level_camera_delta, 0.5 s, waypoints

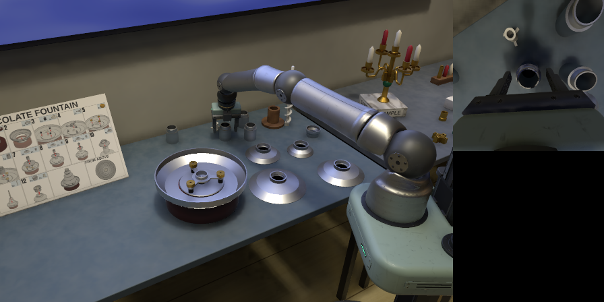R 2 829 1446, -3 98 20, 99 0 13, 74. Base. Camera 874, 0 54 84, 100 -1 0

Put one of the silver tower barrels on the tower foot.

R501499500501500500462 B500500500
